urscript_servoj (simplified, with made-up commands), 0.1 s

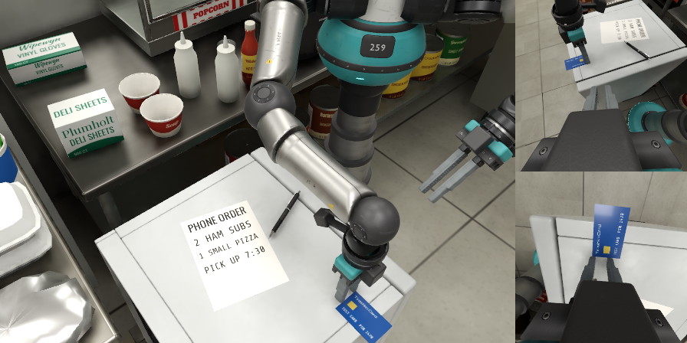R joints 72 10 -77 56 69 -90 -1, 503 -36 877, -2 -2 -100, 71 -70 0, 21. L joints 127 69 -143 136 -100 23 -173, 357 99 1003, 37 -61 -70, -86 -51 -1, 14. Torso joints 267. Camera 885 -153 1616, -66 -8 -75, -11 99 0
right: servoj([1.2524, 0.1661, -1.3381, 0.9757, 1.2129, -1.5724, -0.0169])
right: rq_move(187)
left: servoj([2.2118, 1.2012, -2.4919, 2.3741, -1.7525, 0.4096, -3.0173])
left: rq_move(211)
set_torso([0.267])

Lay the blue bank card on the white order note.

right: servoj([1.2558, 0.1785, -1.3335, 1.0002, 1.2152, -1.5835, -0.0072])
right: rq_move(146)
left: servoj([2.2118, 1.2005, -2.4913, 2.3745, -1.7533, 0.4098, -3.0155])
